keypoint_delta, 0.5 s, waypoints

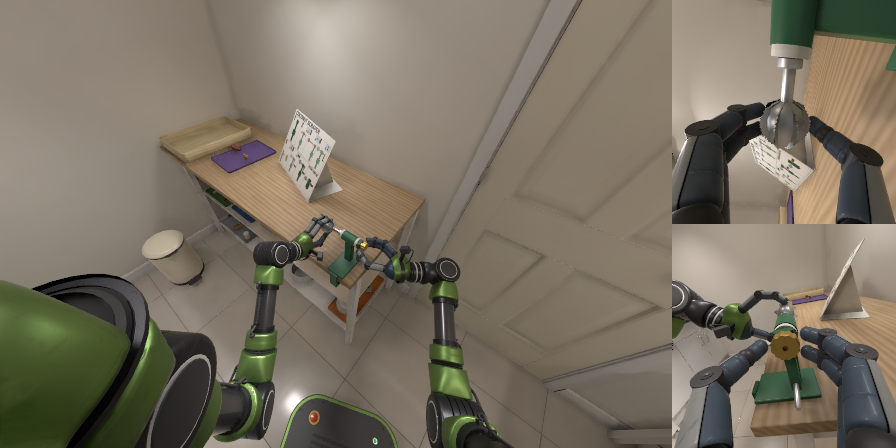R 94 565 438, -78 -1 62, 62 10 78, 35, tips 0 -27 145, 12 26 147, -12 26 147. L -31 566 536, 64 -1 77, 1 100 1, 43, tips 0 32 145, 12 -28 146, -12 -27 146. Base. Head 16 46. Camera 1550, 0 72 69, 100 0 0

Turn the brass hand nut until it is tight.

R501500501517562522480443476t500501500i500500500m500500500 L500500499501485500501515500t500474492i500520493m500519494 B500500500 E500500
